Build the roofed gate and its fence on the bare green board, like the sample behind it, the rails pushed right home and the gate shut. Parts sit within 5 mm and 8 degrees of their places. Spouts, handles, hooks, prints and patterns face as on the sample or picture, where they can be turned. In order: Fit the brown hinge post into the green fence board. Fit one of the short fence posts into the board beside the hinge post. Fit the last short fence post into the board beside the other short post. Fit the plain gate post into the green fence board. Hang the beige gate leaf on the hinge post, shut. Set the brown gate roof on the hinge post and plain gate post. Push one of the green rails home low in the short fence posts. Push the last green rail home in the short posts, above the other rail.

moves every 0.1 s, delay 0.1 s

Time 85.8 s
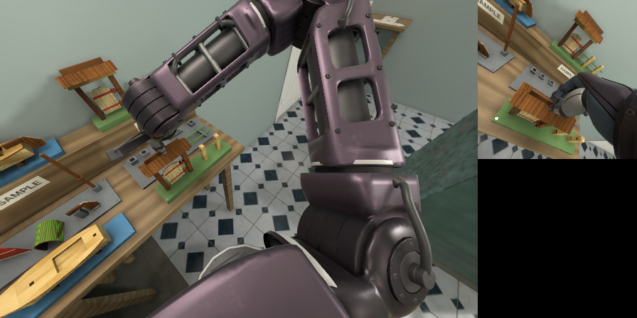C554 R452578314497600502433497574000t512533605i520544606m505546605r492535547l482535543e528512323

R499500499t505519492r500501499
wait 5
R500500499t503512496i498493498m500494498
R500499499t501503499i500498499m500499499
Rt500498500i500501500m500501500
R499498499t500497500i500504500m500503500
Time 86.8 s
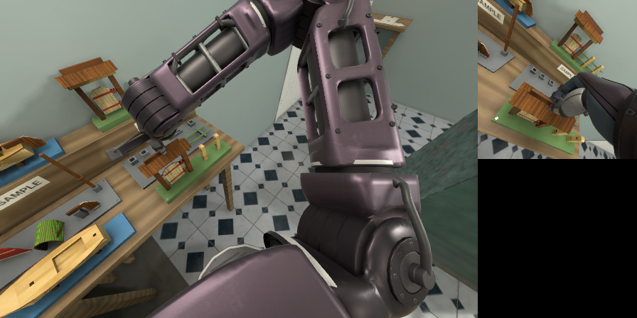C554 R453578314497600501433497574002t512532605i521545606m506547605r492536547l482535543e528512323

R499497499t500494500i500507500m500507500r500500501l500500501
R499495499t500493500i499509500m500508500r500499503l500498502
R500492499t500496500i499506500m500504500r500497504l500498505
R500489499r500499505l500499503
R500490499r500500503
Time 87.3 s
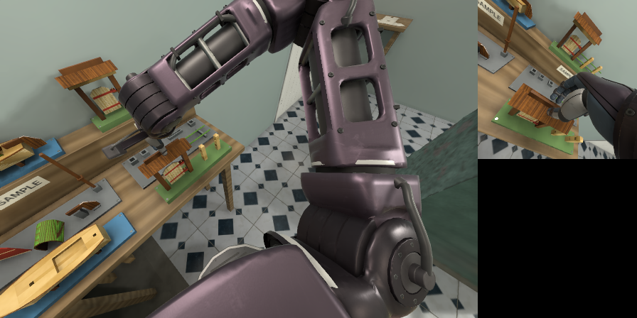C554 R453576314497600501433497574017t512525605i520554606m506554605r492534550l482533546e529511322

R499494499i500500499r500500502l501500501
Rr500500502
R499499499l500500501
Rr500500502l500500501
Rl500500501
Rl500500501
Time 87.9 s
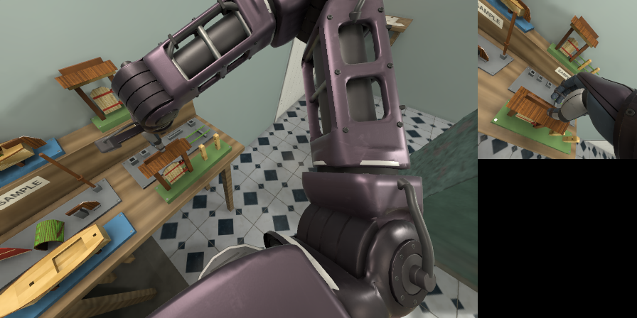C554 R452573314497600501433497574017t512525605i520554605m506554605r492534555l482533549e529510322

Rt500496501i500505502m499497498
Rt500486502i499516503m499487488
Rt500474501i496527501m499482472
Rt500470497i496528497m500486467l501500501
Rt501478496i495519496m500497474
Ri496508497m501501485
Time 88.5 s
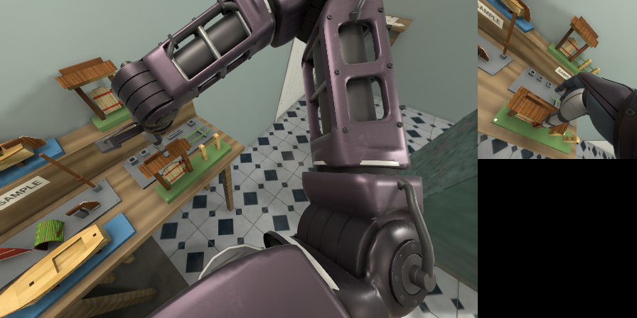C554 R452573314497600501433497574050t512497605i516584606m504535573r492534555l482533549e529510322

Rm501500494
Rm501500497
hold
hold
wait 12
R500496503t500505501i500495501
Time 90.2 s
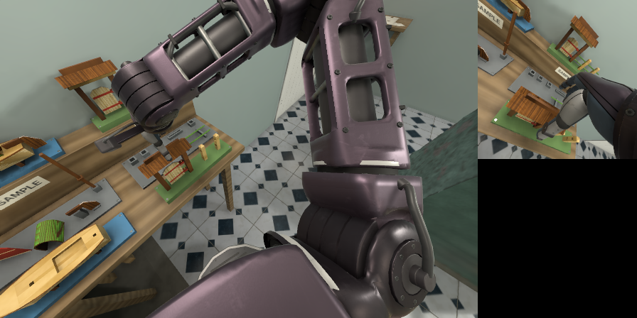C554 R452573314497600501433497574061t513489603i513589604m506537563r492534555l482533550e529510322

R501491508499500500500t500511499i500486495
R503483519498499500500t500515493i500484489
R505476528497499500500t499514487i500487487
R506473537496499500500t500511489i501491492
R507476541496499500500t500510493i501490497
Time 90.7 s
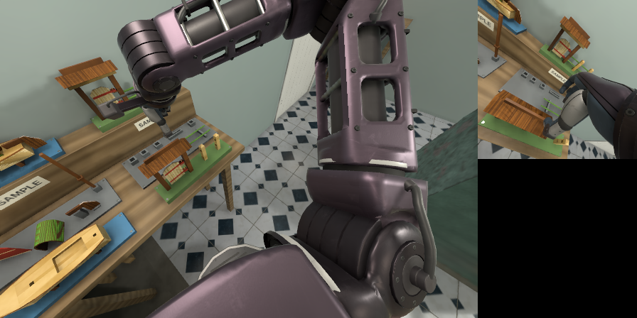C554 R455564325497600497432500574031t513509593i513568592m506537563r492534555l482533550e538511322

R507484545496499500500t501510497i501489499e516508503
R508492548496498500500t501513499i501488500
R508497551496498500500i500495500
R508499551497499500500t501506500i501495500
R509500552497499500500t500504500
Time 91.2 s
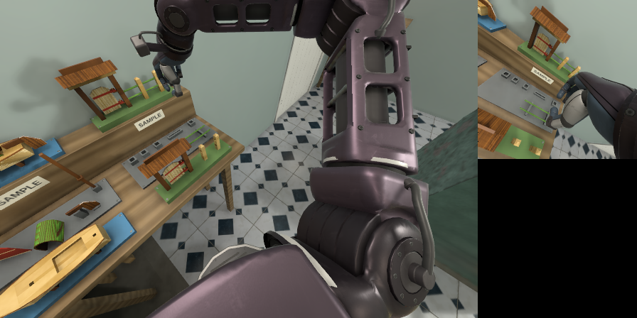C555 R459560351497599489430506572009t514524591i514555592m506537563r492534555l482533550e543518325

R509500551497499500500t500495499i501496499
R508503548497499500500t500497500i500499500
R507508543497499499500t500499500i500499500
R504521530497498499500t500506498i500496498m500500498r500500499l500500499e486515506
R502533517497498500500t500501500i500499500m499500500r500500501l500499500e493518506
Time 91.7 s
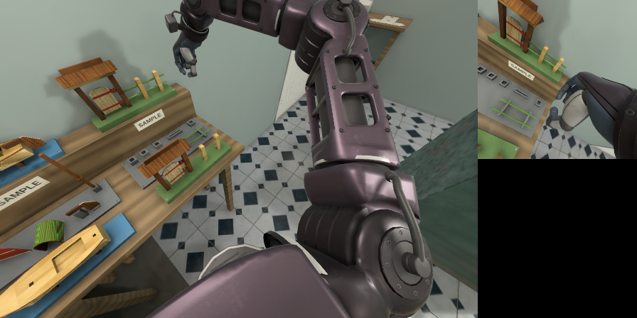C555 R463564374498598481429512569007t514524590i515551591m506537562r492534555l482533550e536526329

R501543507497499500500t500504499i500497499m500500499r500500499l500500499e498522507
R501550502496499500500t500501501i499503501m500500501r500500501l500500501e501525506
R500552500496499500500e499526506
R499552499496498500500e497528505
R499552499497498500500e496528504
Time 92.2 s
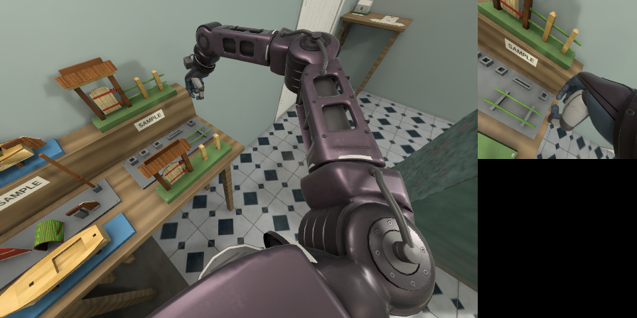C555 R464590376499596474427517566006t514526590i515552591m505537562r492534556l482533550e535539333

R499551499497499500500e494528503
R500547499497499500500e491526503
R500541499497499500500
R500528499
R500515499
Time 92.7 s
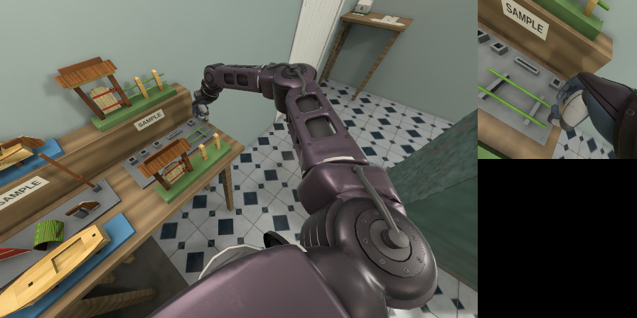C555 R464612376499595469425520563006t514526590i515553591m505537562r492534556l482533550e532552333

R499506499
hold
hold
hold
R500501498
R500503498
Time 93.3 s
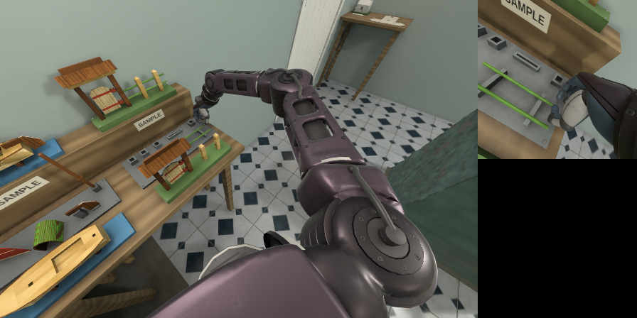C555 R463614376499595469425520563006t514526590i515553591m505537562r492534556l482533550e531553333

R500506498500500499500
R500507499
R500506499
R499504499501501500500
R499502499
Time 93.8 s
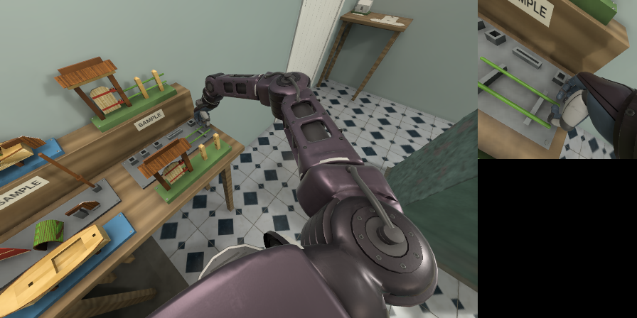C555 R463618376500595469426521564006t514526590i515553591m505537562r492534556l482533550e530555333

hold
hold
Rt500505500i500496500
hold
Ri500495500
Rt500498500i500495501
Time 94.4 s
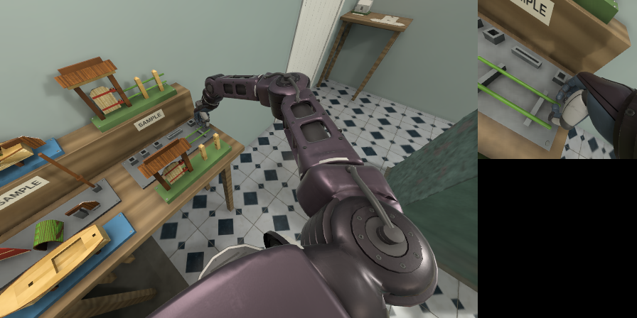C555 R463618376500595469426520564001t514530591i515549591m505537562r492534556l482533550e530555333

Ri500495500
Ri501495500
Rt501504498i501497498r500500499
Rt501511495i501493495m500500498r500500498l500500498
Rt502515493i502490492m500500497r500500497
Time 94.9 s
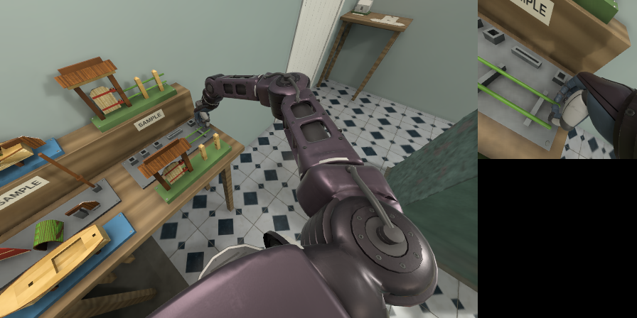C555 R463618376500595469426520564000t514529590i516544591m505537562r492534555l482533550e530555333

Ri503489493l501500498
Rt502513494m500500497r500500498l501500498
Ri503488492r500500498
Rm500500497r500500498l500500498
Rr500500498l500500498
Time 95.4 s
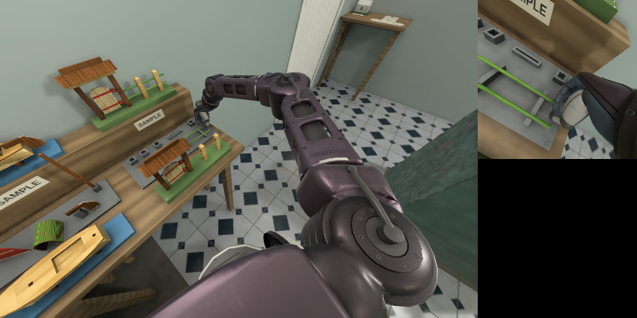C555 R463618376500595469426520564000t515531590i516544591m506537558r492534552l483533547e530555333

hold
Rm500500498r500500498l500500498
R500497499
R502494499
R509490500m500500498r500501498l500501499
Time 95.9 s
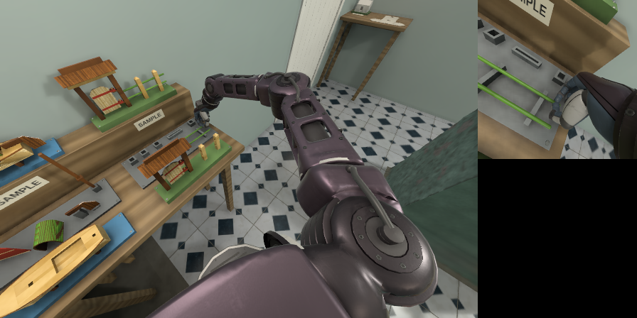C555 R464617376500595469426520564000t515531590i516544592m506537555r492534549l482533544e531554333

R518489501501500501500
R531490503502500502500
R542494504502500502500
R549496505502500502500t501512493m500501499r499501499l500501499e542497495
R549497505502499502500e538498493
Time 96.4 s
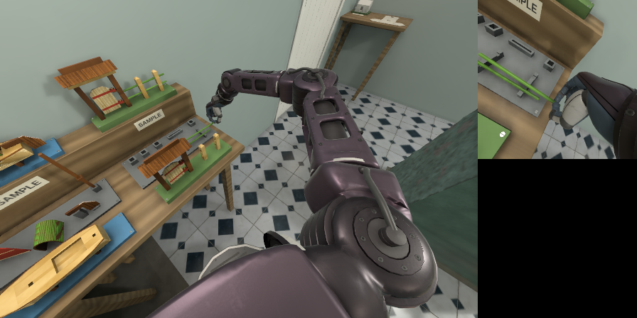C555 R481613378497596472426516565000t515531590i516544592m506537553r492535547l482534543e548552332

R548497506502499502500
R548498506502500502500
R546499504501500502500
R542497502501500502500
R529498496501500501500
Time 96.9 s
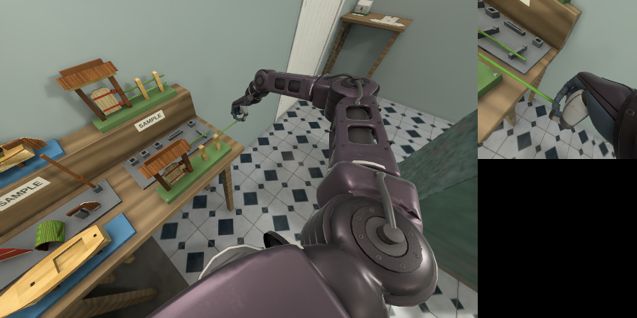C555 R505613381493597475425511565000t515531590i516544592m506538552r491535547l482535543e565554326

R514498491501500501500
R504499491
R499499493
R498500495
hold
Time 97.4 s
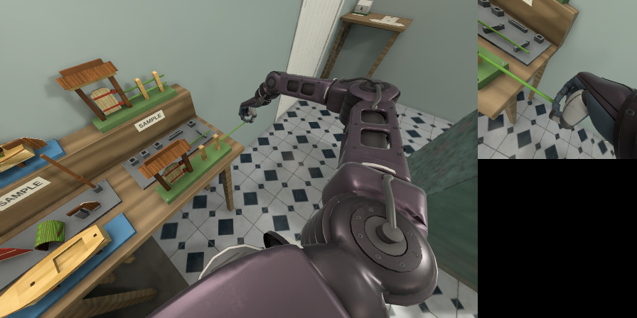C555 R509613378492597476425510565000t515531590i516544592m506538552r491535547l482535543e570554324

hold
hold
R499499498501500499500
R498499497502500498500
R498499497
R497499496501500499500
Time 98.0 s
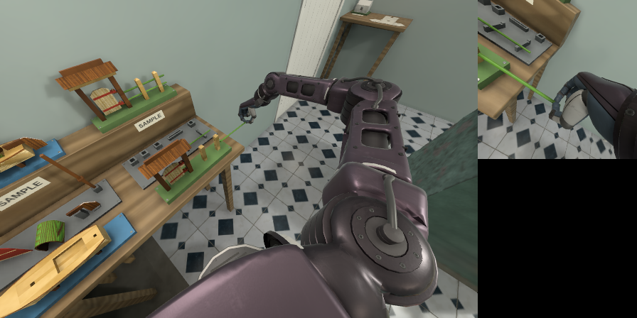C555 R508613378494597477425510565000t515531590i516544592m506538552r491535547l482535543e571553323

R497499496501500499500
R497499496
R497499495
R496499495
R497500496
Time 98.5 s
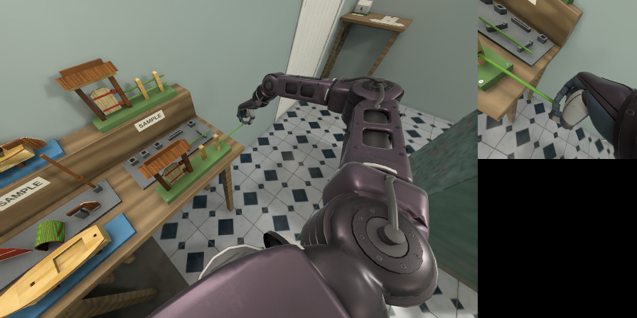C555 R507613376495597478425510565000t515531590i516544592m506538552r491535547l482535543e571553323

R498500497
hold
hold
R498499498
R496499496
R491498490501499499500e500495501
